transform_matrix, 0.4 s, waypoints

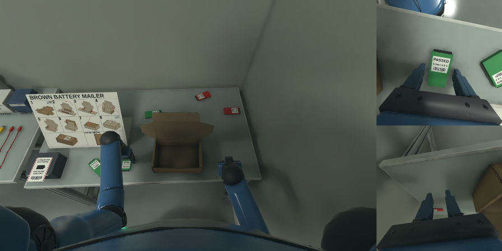R 412 -185 82, 53 -14 -84, 0 99 -17, 31. L 450 318 19, 0 0 -100, -2 100 0, 68. Base. Head 0 57. Camera 100 0 898, 54 0 -84, 0 -100 0
right matrix: -0.847 -0.004 0.531 0.412 -0.091 0.986 -0.138 -0.185 -0.523 -0.165 -0.836 0.082; gripper: 0.031
left matrix: -1.000 -0.025 -0.003 0.450 -0.025 1.000 -0.001 0.318 0.003 -0.001 -1.000 0.019; gripper: 0.068
base: 0.000 0.000 0.000
head: 0.002 1.000

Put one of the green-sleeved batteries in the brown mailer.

left matrix: -1.000 -0.025 0.000 0.450 -0.025 1.000 0.000 0.318 0.000 0.000 -1.000 0.013; gripper: 0.047
head: 0.003 1.000
